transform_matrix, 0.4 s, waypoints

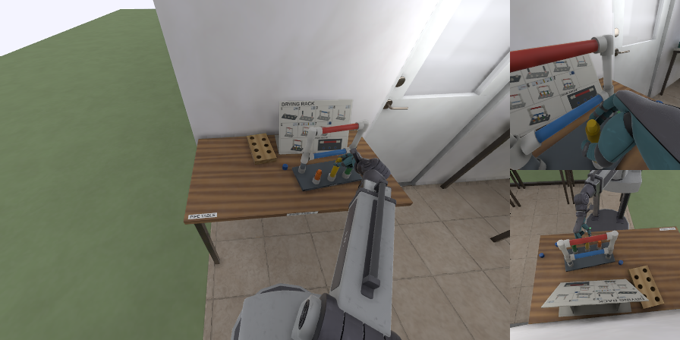R 703 -141 150, 41 55 -72, 79 -61 -2, 35, tips 15 23 122, 23 73 123, 7 73 123, -9 31 77, -18 32 69. Base. Camera 32 180 776, 67 8 -74, 12 -99 0
matrix: 0.455 0.788 0.414 0.703 0.564 -0.615 0.551 -0.141 0.689 -0.016 -0.725 0.150; gripper: 0.035; thumb: 0.015 0.023 0.122; index: 0.023 0.073 0.123; middle: 0.007 0.073 0.123; ring: -0.009 0.031 0.077; little: -0.018 0.032 0.069
base: 0.000 0.000 0.000

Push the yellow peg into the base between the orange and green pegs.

matrix: 0.339 0.887 0.314 0.709 0.638 -0.462 0.617 -0.110 0.692 -0.009 -0.722 0.180; gripper: 0.041; thumb: 0.015 0.020 0.122; index: 0.023 0.075 0.123; middle: 0.007 0.076 0.123; ring: -0.009 0.032 0.078; little: -0.018 0.032 0.070
